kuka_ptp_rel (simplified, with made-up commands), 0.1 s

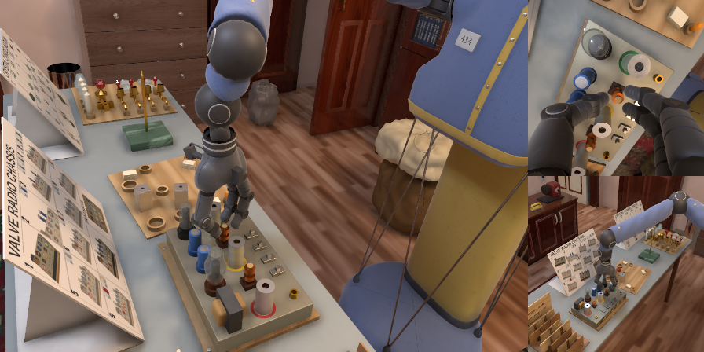R joints 104 10 -117 82 -70 20 -43, 834 32 111, -6 -2 -100, -91 -41 6, 22, tips 0 -22 176, 15 22 178, -15 22 178. Torso joints 691. Base. Camera 1089 617 651, -42 -72 -55, -89 46 8

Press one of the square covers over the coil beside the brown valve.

PTP_REL {A1 1.07, A2 0.11, A3 -0.21, A4 0.26, A5 -0.10, A6 0.93, A7 0.00}
GRIP(21.5)
